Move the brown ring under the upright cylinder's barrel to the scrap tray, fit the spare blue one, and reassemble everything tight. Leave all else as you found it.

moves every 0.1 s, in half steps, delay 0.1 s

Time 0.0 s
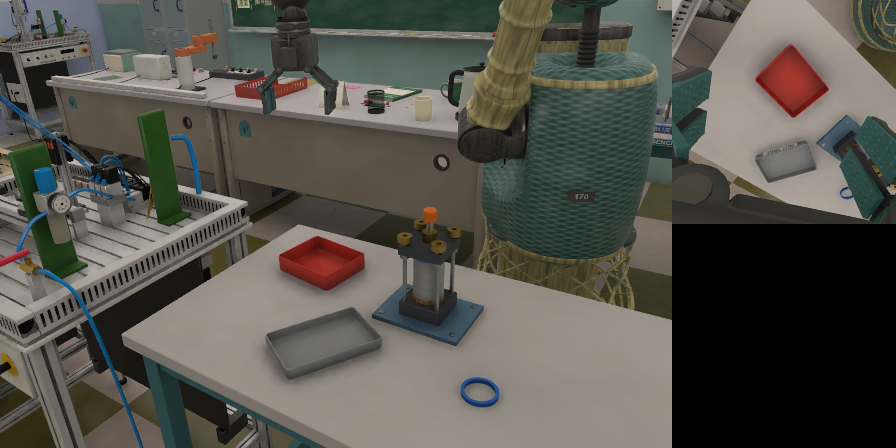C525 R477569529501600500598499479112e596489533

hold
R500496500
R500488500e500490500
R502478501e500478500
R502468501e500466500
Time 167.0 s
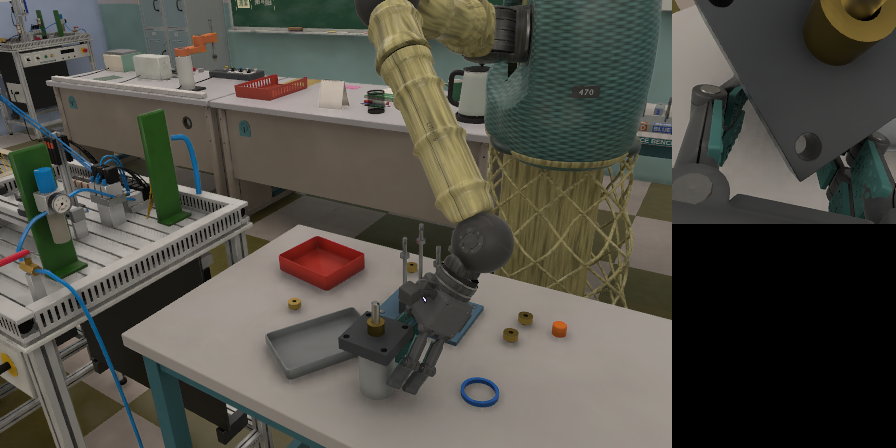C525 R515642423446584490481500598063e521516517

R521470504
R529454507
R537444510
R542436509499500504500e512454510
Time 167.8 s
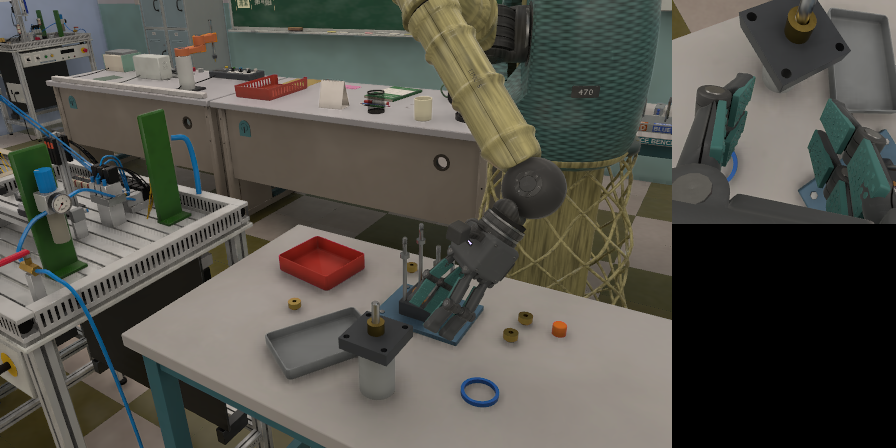C525 R533617430434574486480500598059e532495518

R580454571493500543500e602446476
R578472582493502543500e609462469
R577488591493502543496e612480464
R573500596493502543500e616500459
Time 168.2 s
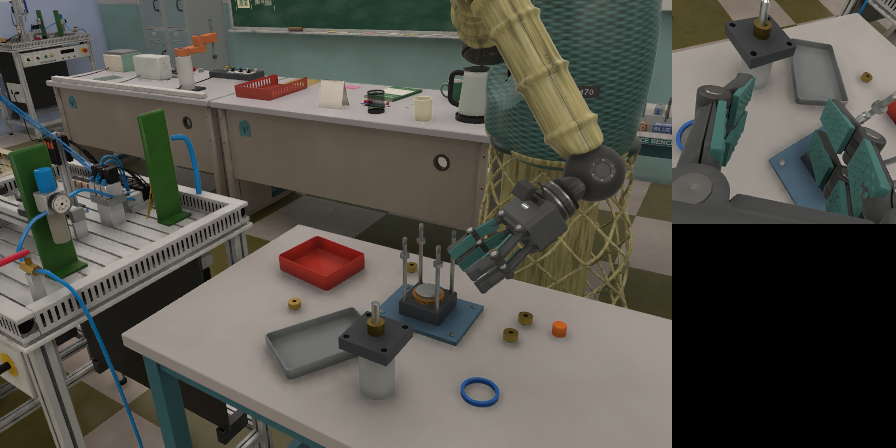C525 R550610447415549482480501598059e554486513

R565512598493502543500e618520455
R549528597493502543500e608542451
R527540587493502541500e591562452
R492554567495502537500e581578453
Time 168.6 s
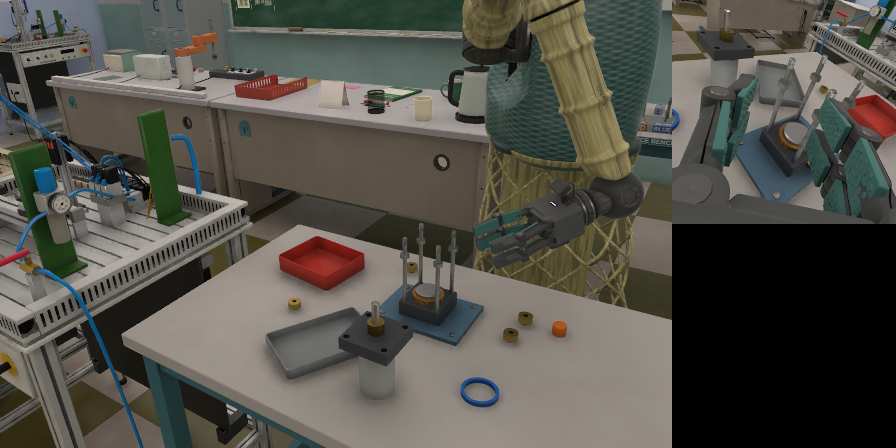C525 R560615467404520480480501598055e577493504

R464562544495502533500e588580457
R450558518497500522500e561568468
R450546500497500512500e513556480
R453536498e484540487
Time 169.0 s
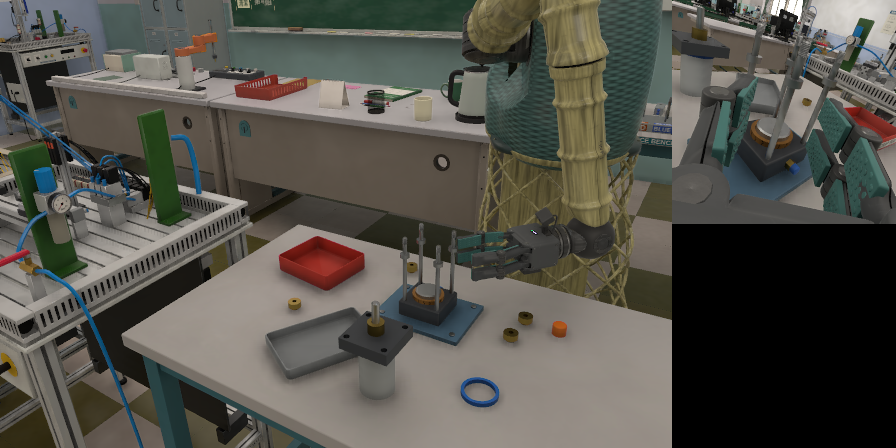C525 R552625472402503480480500598055e588505498

R460528495e481528492
R473522494e482520495
R479516496e488514497
R485512497e494510498
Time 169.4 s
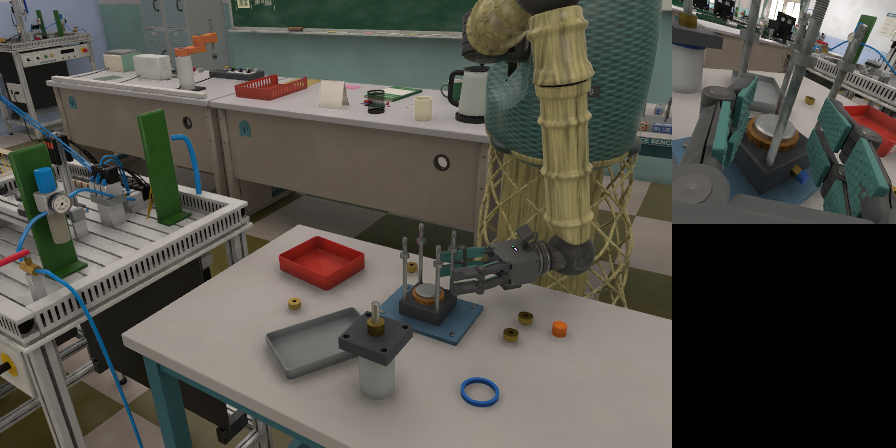C525 R545631471402502480480500598055e585512496

R491508499e498506499
R497502501e496504499
hold
hold
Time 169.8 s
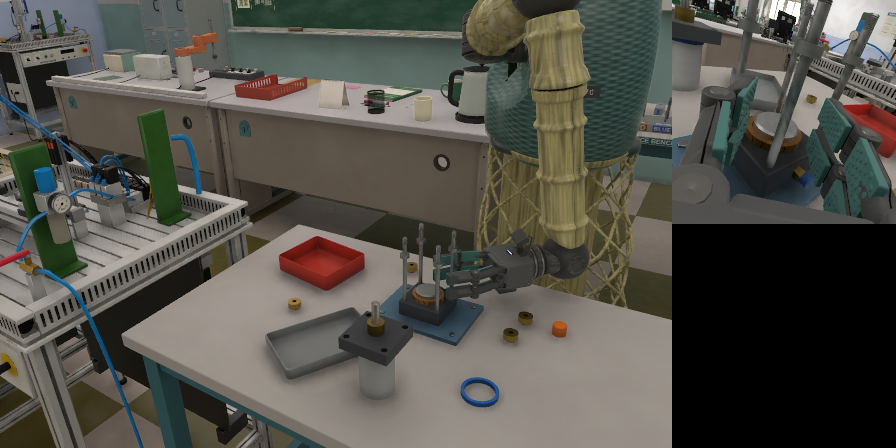C525 R543633471402502480480500598055e584513495

hold
hold
R494506498
R486512496
R482512495
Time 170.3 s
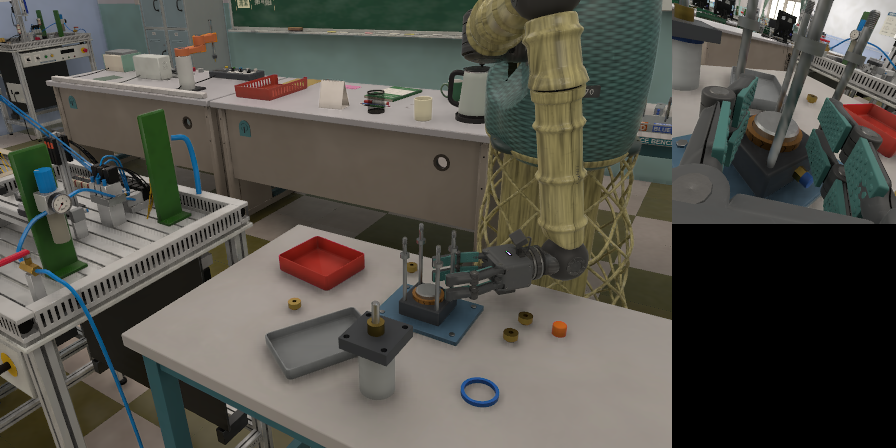C525 R542634471402502480480500598055e583514495

R479506496
R479502496
R481500497
R485500497
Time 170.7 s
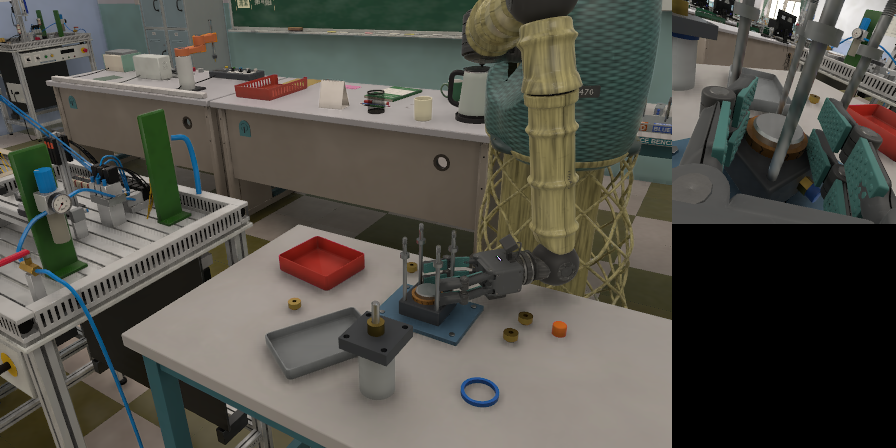C525 R537635470402502480480500598055e581515495

R491500499
R496502499
R500504500502500501492
hold
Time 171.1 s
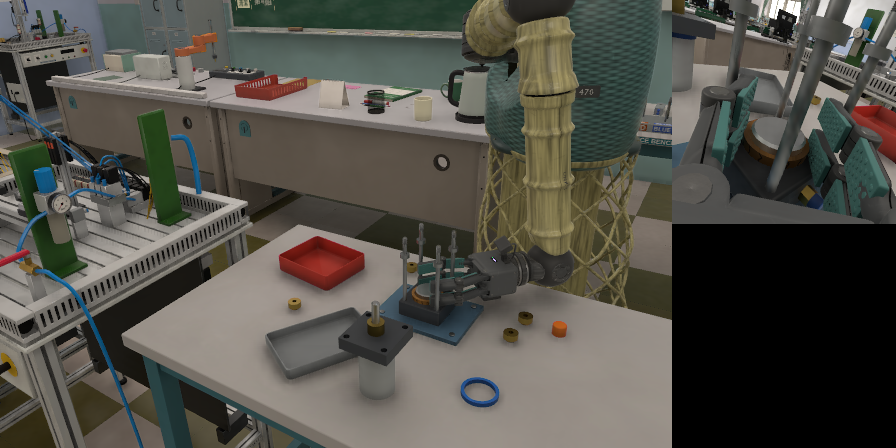C525 R535635469402502480480500598055e581515495

R502500501
R502500501
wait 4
R502494501e492496502
R502490501
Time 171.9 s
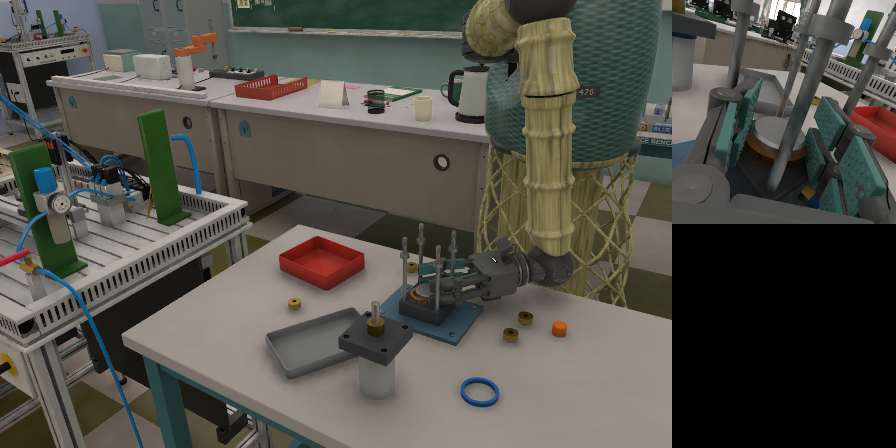C525 R536635469402501480480500598048e580516495

R502486501
R502482501
hold
hold
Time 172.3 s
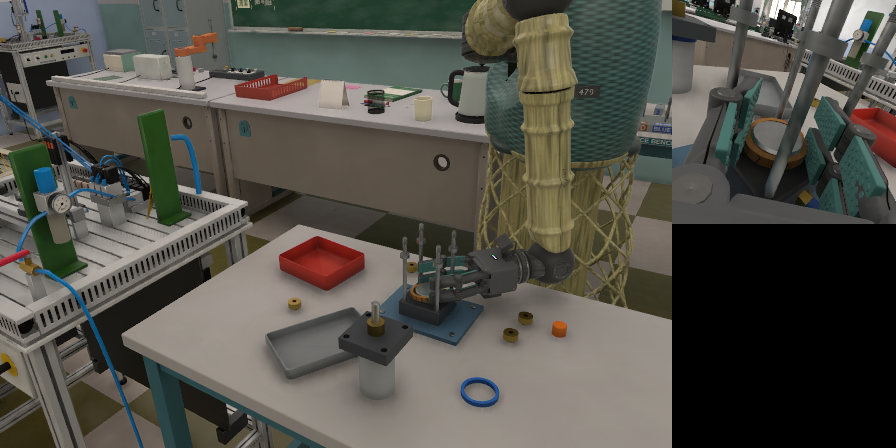C525 R536634469402502480480499598048e580514495

hold
R502490501
R502486501
R502486501
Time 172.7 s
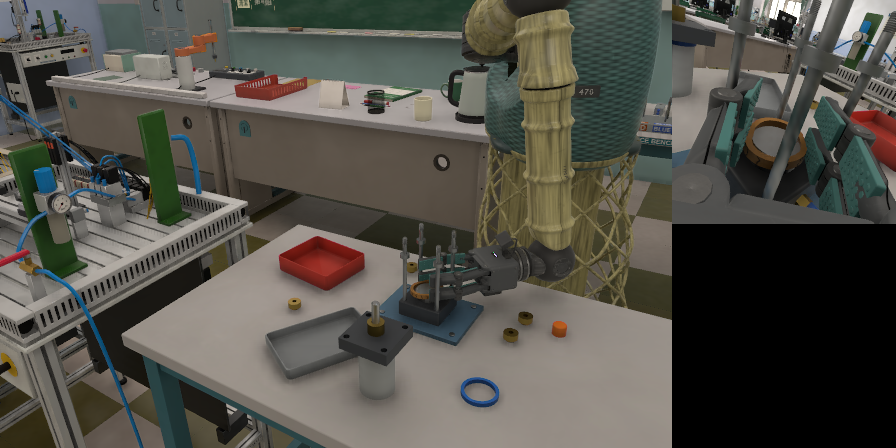C525 R536632469402502480480500598047e580513496

R500492500
R500496500
R500498500500500500495
hold
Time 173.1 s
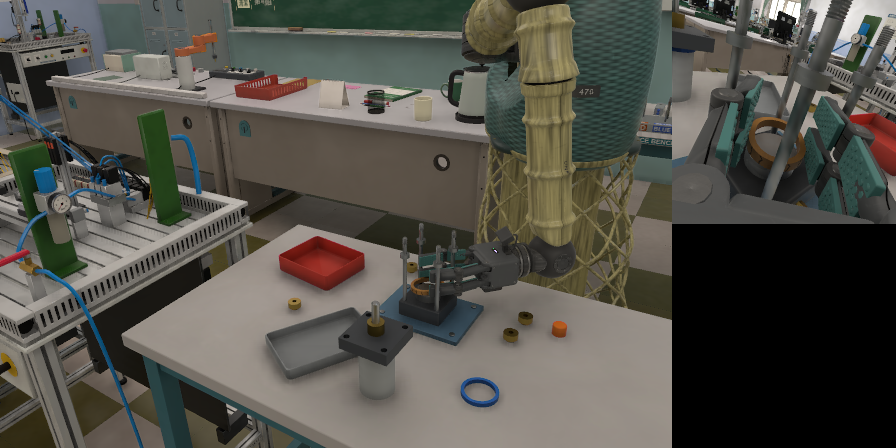C525 R536630469402502480480499598047e581511496

R502500501
R502504501
R500504500500500500497
R500504500
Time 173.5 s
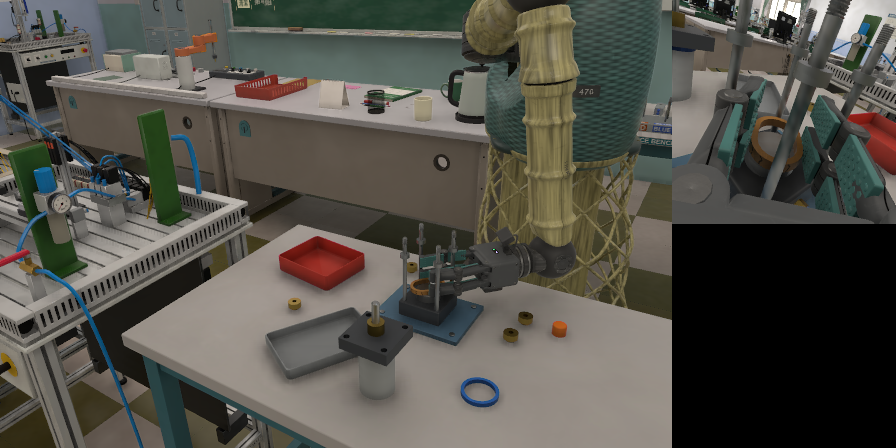C525 R536631469402502480480500598039e581511496

hold
R502502501
hold
hold
hold
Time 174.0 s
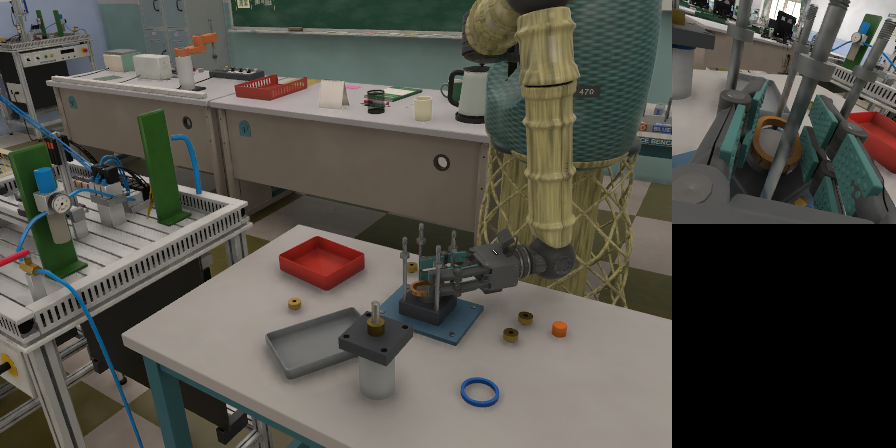C525 R536631470402502480480500598039e581512496

R500494500
R500488500
R500486500e492488504
R500486500
R500486500
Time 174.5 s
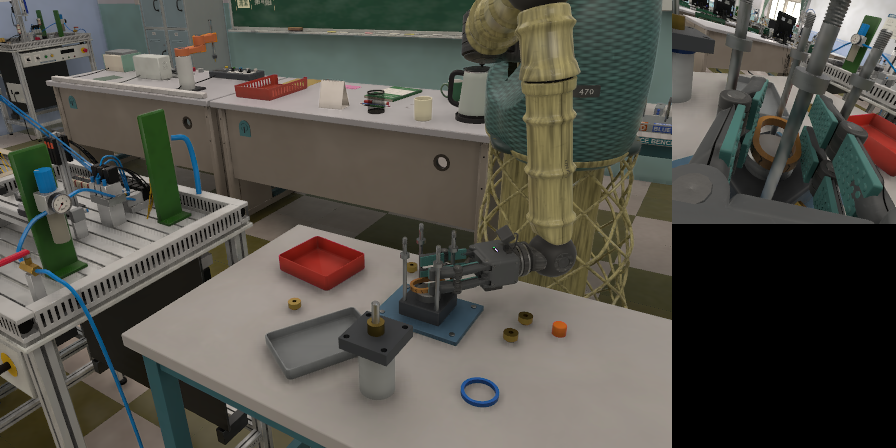C525 R536629469402502480480500598039e580510497

R500484500
R502486501
R502488501
hold
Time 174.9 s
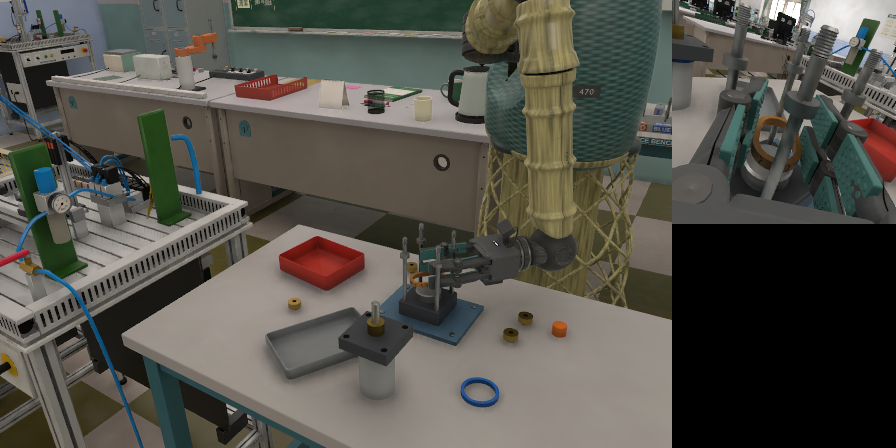C525 R536626470402502480480500598039e581507498

hold
hold
R500488500499500497500
R498474499501500496500
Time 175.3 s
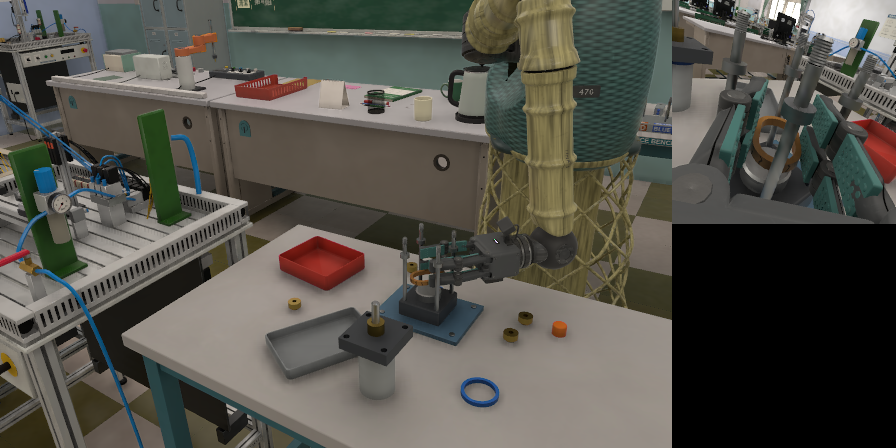C525 R536626470402502480480500598039e580505498

R498458499502500494500e484452521
R500448500501500491500e477440528
R497440501502502489500e480430535
R497438501502502489500e482426538
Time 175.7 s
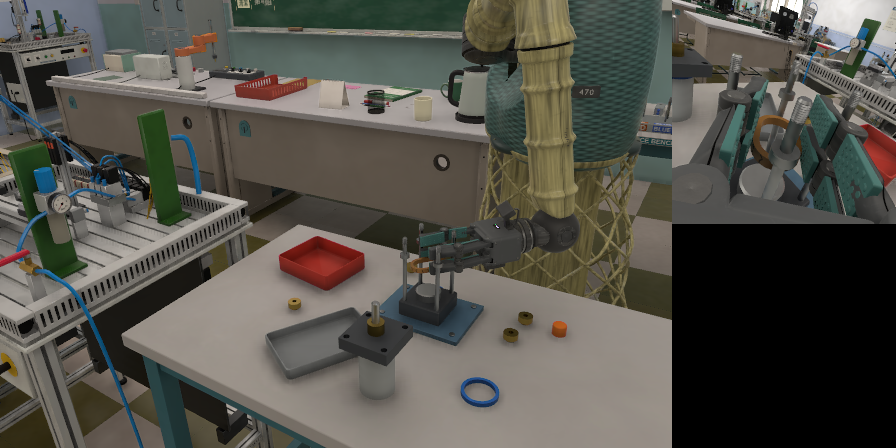C525 R536618469402507480480500598039e578497502

R500438500502500489500e481428540
R497438501502500489500e480432542
R492444504502500494500e482442538
R485456512501500496500e480454535
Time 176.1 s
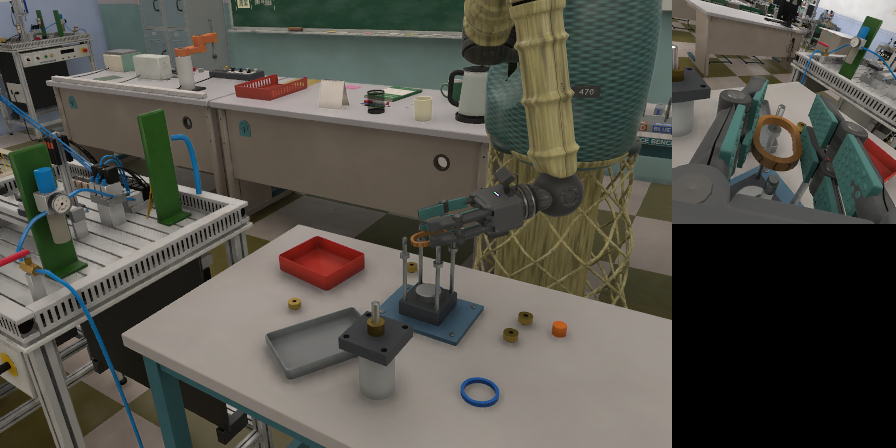C525 R535604469403515481480500598039e574481511

R471474522501498496500e473464530
R455488535502496494500e461470530
R442506548502494489500e446478531
R433516554502494487500e434482535
